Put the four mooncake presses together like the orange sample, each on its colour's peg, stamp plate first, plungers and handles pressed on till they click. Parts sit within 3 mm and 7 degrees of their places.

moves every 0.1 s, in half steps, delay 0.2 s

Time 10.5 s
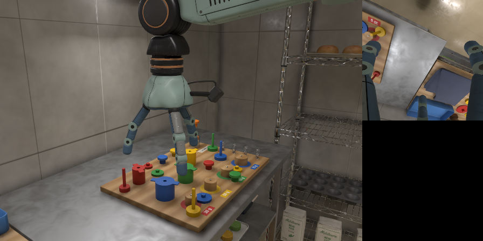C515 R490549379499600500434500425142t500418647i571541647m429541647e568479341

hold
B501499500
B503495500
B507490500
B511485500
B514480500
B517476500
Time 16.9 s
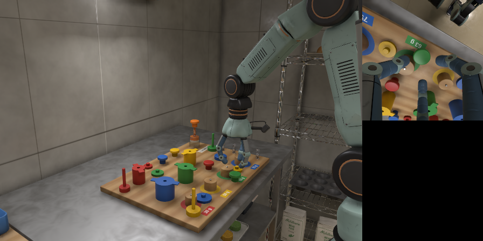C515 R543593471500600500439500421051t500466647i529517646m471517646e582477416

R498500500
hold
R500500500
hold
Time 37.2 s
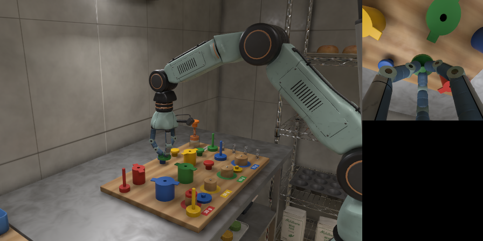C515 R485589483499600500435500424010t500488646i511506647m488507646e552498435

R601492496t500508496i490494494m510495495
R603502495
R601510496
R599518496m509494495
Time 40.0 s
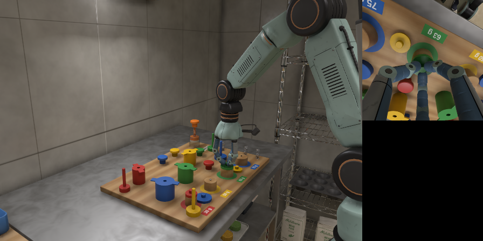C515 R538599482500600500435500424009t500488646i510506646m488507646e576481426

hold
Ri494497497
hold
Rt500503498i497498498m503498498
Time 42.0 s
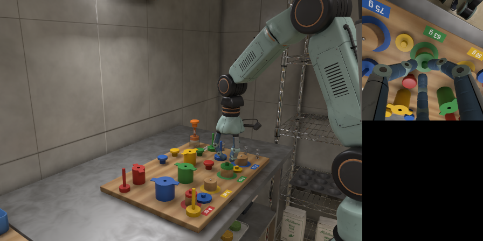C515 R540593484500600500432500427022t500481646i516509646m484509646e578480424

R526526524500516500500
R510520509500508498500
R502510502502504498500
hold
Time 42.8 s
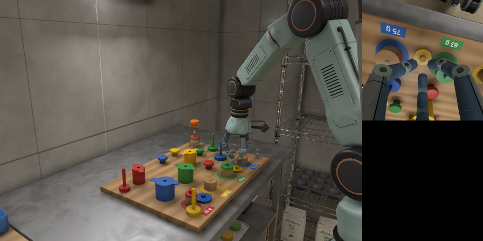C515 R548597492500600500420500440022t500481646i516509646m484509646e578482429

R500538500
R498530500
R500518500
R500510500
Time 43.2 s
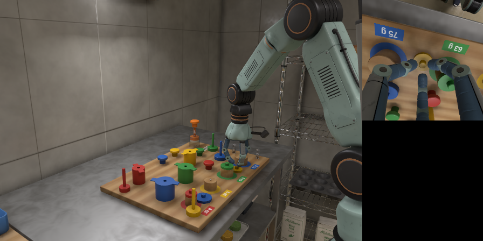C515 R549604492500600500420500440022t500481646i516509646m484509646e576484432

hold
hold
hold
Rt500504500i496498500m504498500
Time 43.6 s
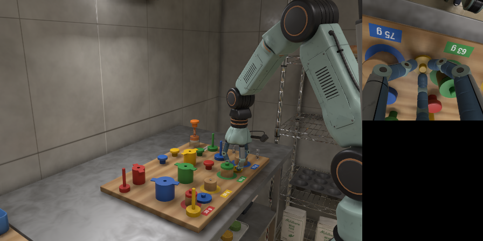C515 R549606492500600500420500440022t500481646i516509646m484509646e575485434

hold
Rt500504500
Rt500504500i496498500m504498500
Rt500504500i496498500m504498500
Rt500504500i496498500m504498500
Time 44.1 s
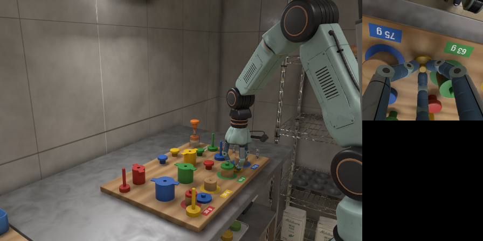C515 R549606492500600500420500440014t500485646i513507646m487507646e575485434

Rt500502499i497498498m503498498
Rt500505497i493496495m507496495
Rt500508495i489494493m511494493
Rm510494494
R500492500
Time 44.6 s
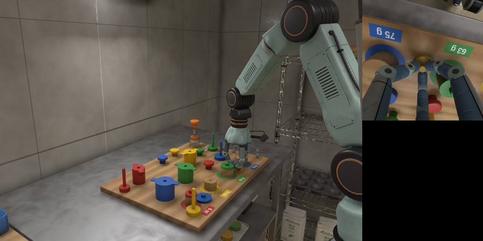C515 R549606492500600500420500440010t500487646i511507646m489506646e575485433

R500478500
R500458498
R497434494
R482428479
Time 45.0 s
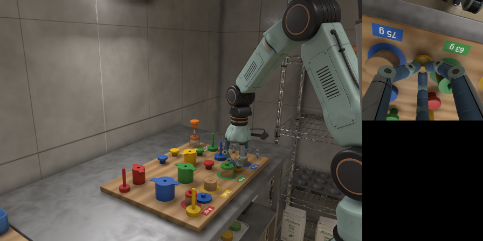C515 R549602492500600500420500439009t500488646i511507646m489506646e577483431

R460440456
R443460434
R435476423
R432492420
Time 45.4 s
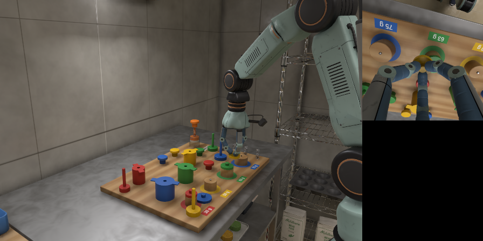C515 R543590485500600501420501440009t500488646i511507646m489506646e580479423

R428502419
R433516422
R440530431
R455536449
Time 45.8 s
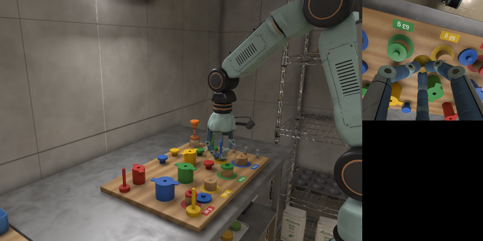C515 R528588467501600501420501439009t500488646i511507646m489506646e580477416

R475536472
R492526491
hold
hold
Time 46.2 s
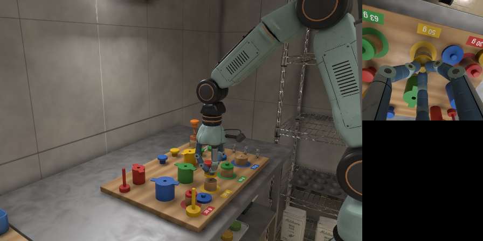C515 R520595458501600500420501440009t500488646i511507646m489506646e576479417

hold
R500502500
R500504500
R500506500
R500508502
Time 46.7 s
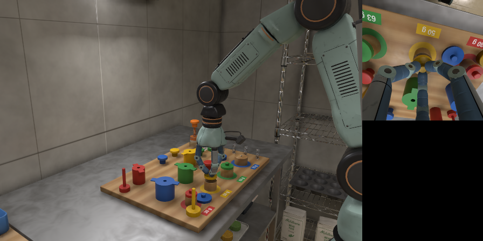C515 R520596458500600500420500440009t500488646i511507646m489506646e575479417

R500510502
R500510500
R500508498
hold
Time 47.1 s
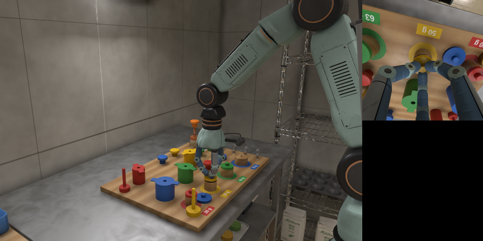C515 R520598458500600500420500440009t500488646i511507646m489506646e574479418

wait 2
Rt500503498i495497497m505497497
Rt500499500i499500500m501500500
Rt500498500i502501500m498501500
Rt500496500i504502500m496502500
hold
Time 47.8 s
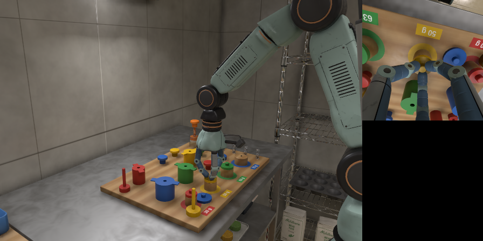C515 R520599458500600500420500440012t500486646i512507646m488507646e574480418

hold
Rt500498500i502501500m498501500
hold
Rt500499501m499501501
hold
R500494500
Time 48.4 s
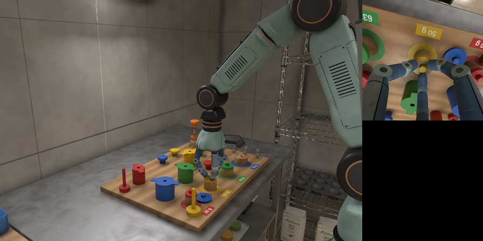C515 R520599458500600500420500440020t500482646i516509646m484509646e574480418

R500486500m499501500
R497474496
R496462488
R487464472i501500501
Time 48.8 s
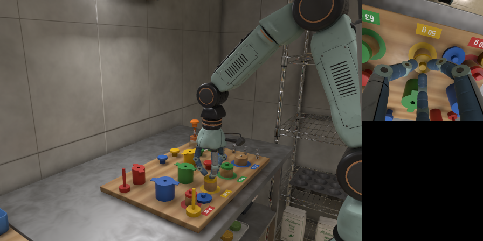C515 R520597458500600500420500440021t500481647i516509646m484509647e575479418

R477480447
R471504436
R474524439
R481530457
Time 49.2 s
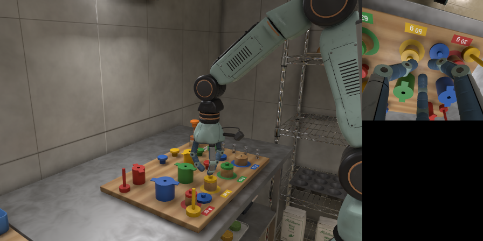C515 R517591449500600500420500440022t500481647i517509647m484509646e578477414

R490526477
R497518492
hold
hold
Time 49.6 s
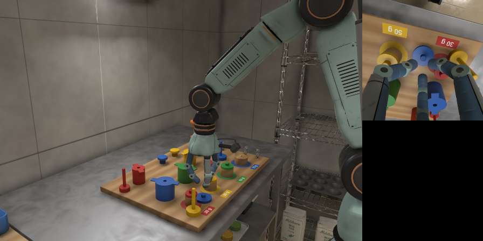C515 R513597441500600500420500440022t500481647i517509647m484510646e575478414

hold
R500510500
R500522500
R500534500
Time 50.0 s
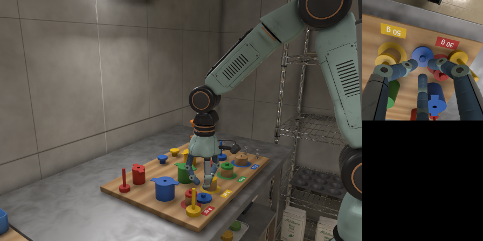C515 R513597441500600500420500440022t500481647i517509647m484510646e574478414

R500536500
R502530500
R500520500
R500510500
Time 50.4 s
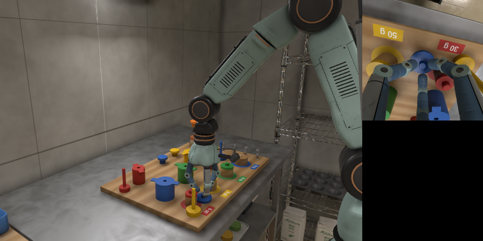C515 R513605441500600500420500440022t500481647i517509647m484510646e570481416

hold
hold
Rt500506500i495498500m504498501
hold
Rt500506500i495497500m504498500
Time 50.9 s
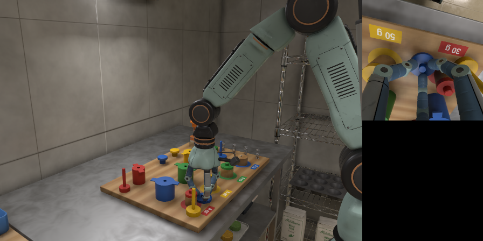C515 R513606441500600500420500440022t500482647i517509647m484510646e569481417

Rt500506500i495497500m505497500
Rt500500499i495497500m505497500
Rt500502499i497498499m502498499
Rt500506497i493496496m506496496
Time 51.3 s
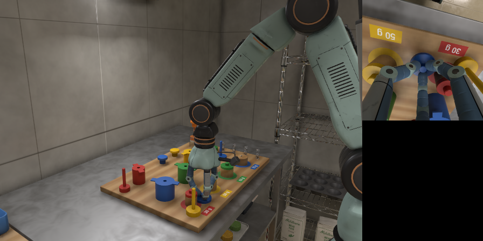C515 R513606441500600500420500440011t500488648i512507648m488507647e569481417

Rt500510495i490495493m510495493
R500494500t500511495i489494493m512494493
R500478500
R500456500t500509496
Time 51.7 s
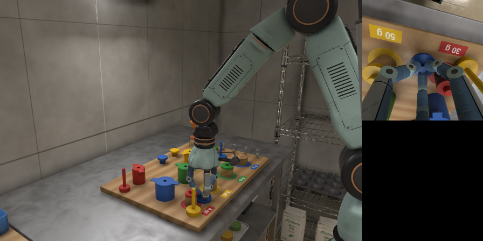C515 R513606441500600500420500440009t500488647i511506647m488507647e569481417

R500430500
R511424516500504500500
R529436544500510500500
R545458568500516500500
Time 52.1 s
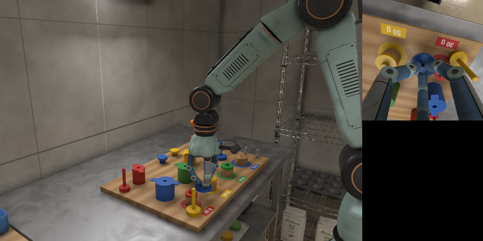C515 R514595442500600500420500440009t500489647i511506647m489507647e575478414

R552472583500520500500
R557484590500524500500
R559492592500526498500
R560496594502528498500
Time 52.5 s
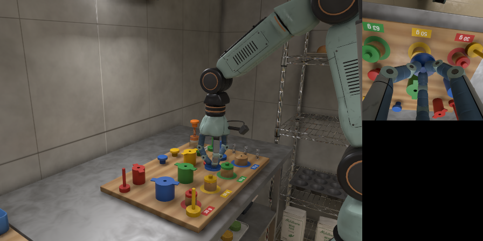C515 R523586457499600500413499450009t500489647i511506647m489507647e582476412

R560498594502528498500
R562502593502528500500
R559508592502526500500
R559512590502526498500
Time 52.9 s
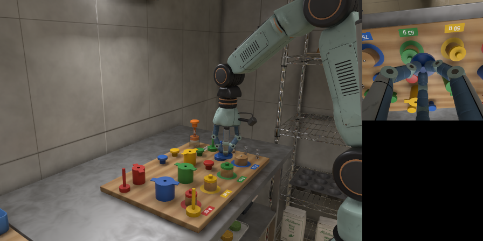C515 R536585477500600499405499469009t500489647i511506647m489507647e581477417

R560516594502526498500
R557524588502524500500
R552532581502520500500
R538536559502514500500
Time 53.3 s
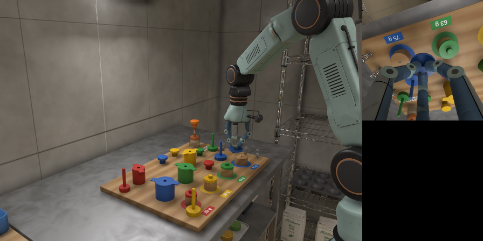C515 R549588497500600500401500488009t500489647i511506647m489507647e579481427

R519536531502508500500
R506526511
R500512502
hold
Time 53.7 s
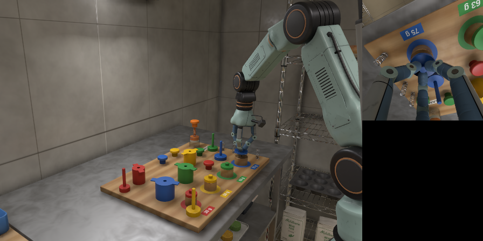C515 R556595508499600500400499497009t500489647i511506647m489507647e579486437

hold
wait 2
R502502500
R504506499
R502510498
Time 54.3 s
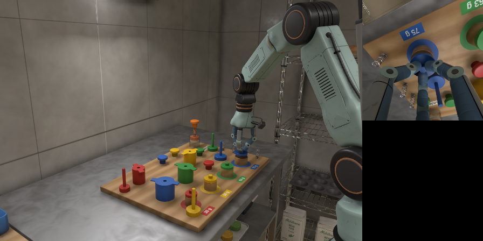C515 R556596508500600501400500497009t500489647i511506647m489507647e578486438

R500510498
R500510500t500508496m511492493
R500508500
hold
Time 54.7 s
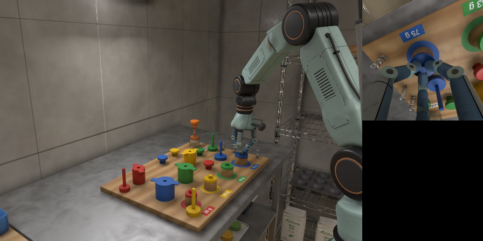C515 R556598508500600500400500497009t500489647i511506647m489507647e578486439

R500500500
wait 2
Rt500504498i494497497m506496497
Rt500501500i499500500m501500500
Rt500498500i502501500m498501500
Rt500496500i504502500m496502500
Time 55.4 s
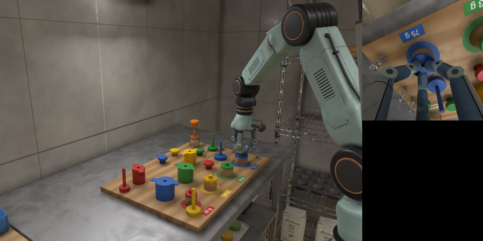C515 R556599508500600501400500497011t500488647i511507647m488507647e578487439

Rt500494499i505503499m495502499
Rt500494500m496502500
Rt500497500i502501500m499501500
hold
hold
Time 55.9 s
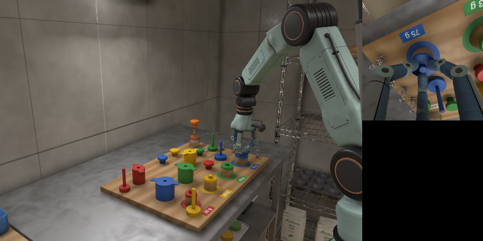C515 R556599508500600501400500497020t500482646i515509646m484509646e578487439

R500498500
R500492500
R500482500
R491466495
R478448489
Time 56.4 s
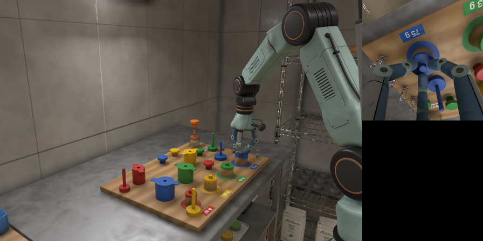C515 R556598508500600501400500497022t500482647i516509647m484509647e578486439

R456446479
R432456467
R414468457498502498500
R407476454
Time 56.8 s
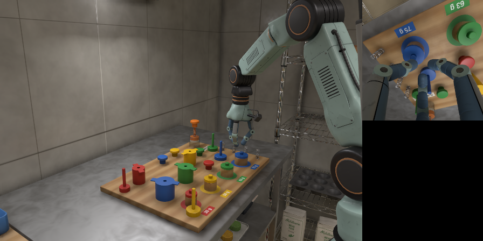C515 R549588505500600501400500497021t500482647i516509647m484509647e578484434

R408482456500500500500
R407486454
R407488454
R405492455
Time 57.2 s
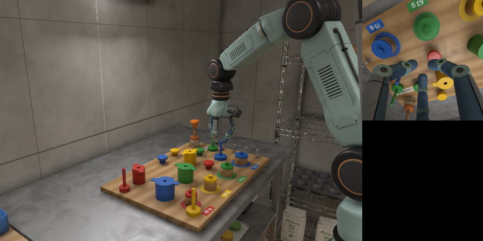C515 R530583495501600501400501498021t500482647i516509647m484509647e575483429

R405494455
R407494454
R405494455
R404498455
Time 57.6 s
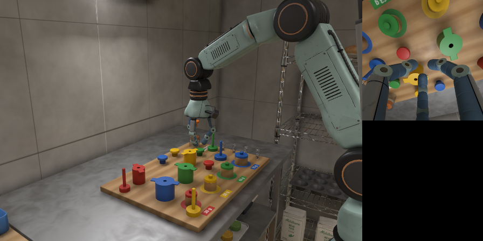C515 R509581484501600501400501498021t500482647i516509647m484509647e568485428

R404500455
R407502454
R405502455
R405504453
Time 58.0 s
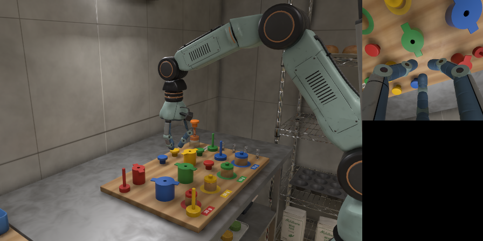C515 R486580472501600500400501498021t500482647i516509647m484509647e556491428

R405508455
R405512455
R410516456
R416520459
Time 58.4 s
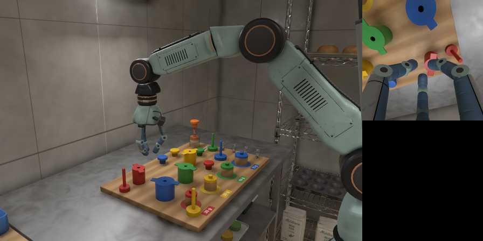C515 R469581463501600500400501498021t500482647i516509647m484509647e547497427

R436522470
R461524482
R483516493
R493508497
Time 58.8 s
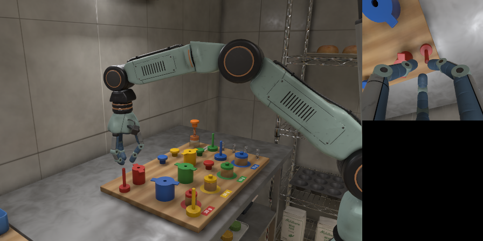C515 R453586455501600500400501498021t500482647i516509647m484509647e534509426

hold
hold
hold
R502512502
R504528501
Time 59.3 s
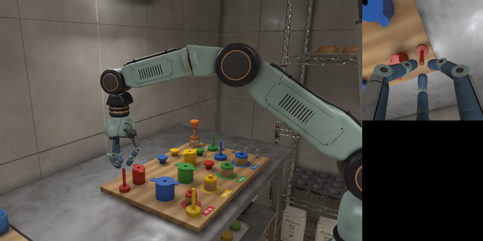C515 R451587454500600500400500498021t500482647i516509647m484509647e533511426

R502544500
R500556500
R500558500
R500552500
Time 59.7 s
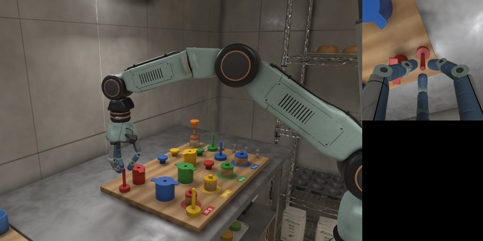C515 R452593455500600500400500498021t500482647i516509647m484509647e532512426

R500536500
R500522500
R500510500
hold
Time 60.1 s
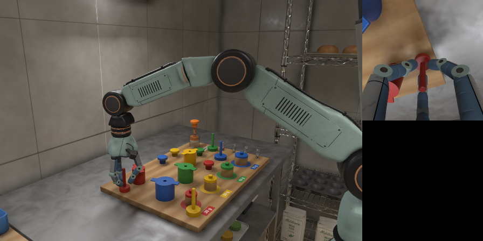C515 R452603455500600500400500498021t500482647i516509647m484509647e530515427

hold
hold
Rt500505500i496497500m504497500
hold
Rt500505500i496497500m504497500
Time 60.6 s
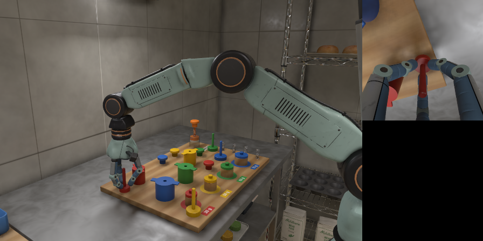C515 R452605455500600500400500498020t500482647i516509647m484509647e530515427

Rt500505500i495498500m505498500
Rt500505500i495498500m505498500
Rt500505500i495498500m505498500
Rt500501499i498499499m502499499
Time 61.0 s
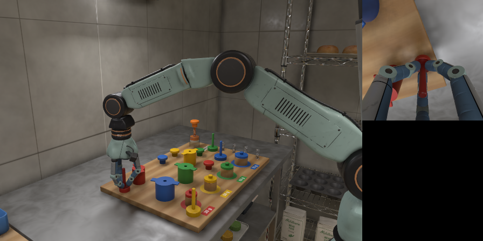C515 R452605455500600500400500498009t500488647i511506647m489506647e530515427

Rt500504497i494496496m506496496
Rt500507495i490494493m510494493
Rt500509496i488493493m511493493
R500492500i489494494m511494494
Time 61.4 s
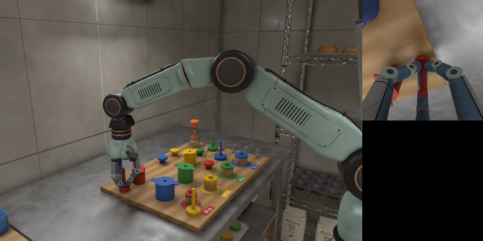C515 R452605455500600500400500498006t500489646i510506647m490505647e530515427

R500480500t500508496
R510464496
R525444490
R543434481
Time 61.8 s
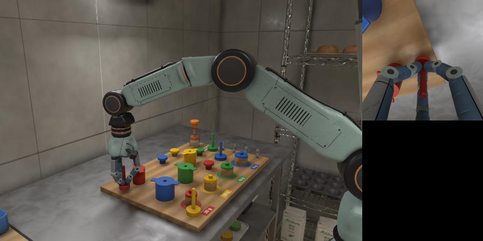C515 R452602454500600500400500498005t500490646i509506646m491505646e531515427

R567438473
R582452466
R587464464
R593474463
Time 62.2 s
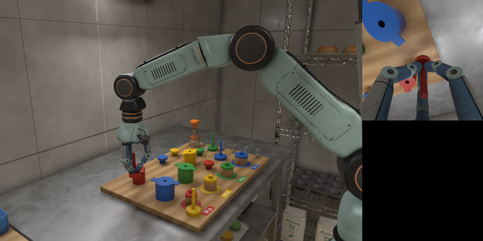C515 R463589450499600500400499498005t500490646i509506646m491505646e540502424

R595482462
R593490463
R593498461
R589510463
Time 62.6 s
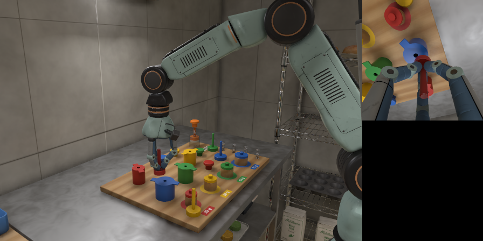C515 R483584442499600500400499498005t500490646i509506646m491505646e557487418

R580522467
R557530477
R530530487
R510522496
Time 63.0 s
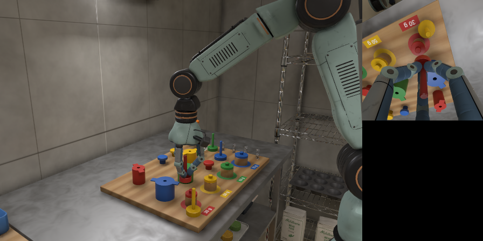C515 R501587435499600500400499498005t500490646i509506646m491505646e572479413

R502510500
hold
hold
R500502500
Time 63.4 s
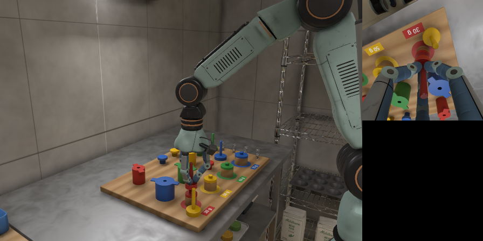C515 R504591434500600500400500498005t500490646i509506646m491505646e573479413

R500504500
R500506500
R500508500
R500510500
R500510500
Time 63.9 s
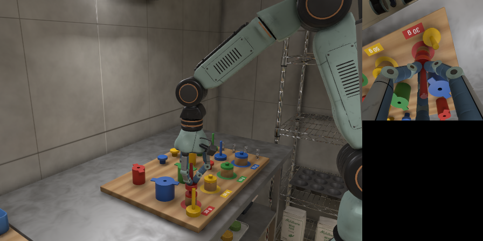C515 R504592434500600500400500498005t500490646i509506646m491505646e572479413

R500510500
R500510500i489493493
R500508500
hold
